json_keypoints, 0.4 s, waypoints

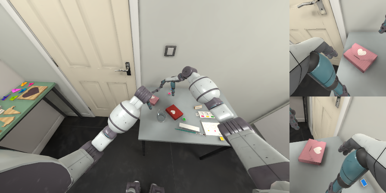R 770 -121 906, -21 13 -97, 65 76 -4, 119, tips 21 -14 152, 30 130 153, 6 130 155. L 610 60 907, 7 -24 -97, -79 -61 9, 119, tips 22 14 152, 30 -126 155, 6 -130 154. Base. Camera 116 9 1539, 66 8 -75, 12 -99 0
{"right": {"points": [794.9, -135.8, 1022.7, 724.6, -173.4, 909.2, 815.2, -68.1, 903.3], "thumb": [21.2, -13.5, 151.9], "index": [29.7, 130.0, 153.3], "middle": [5.9, 130.2, 154.5]}, "left": {"points": [601.5, 89.5, 1023.6, 555.7, 17.9, 914.0, 664.9, 102.9, 900.9], "thumb": [21.6, 13.9, 151.8], "index": [29.7, -125.5, 154.9], "middle": [6.2, -130.0, 154.2]}, "base": [0.0, 0.0, 0.000]}

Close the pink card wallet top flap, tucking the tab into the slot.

{"done": true}
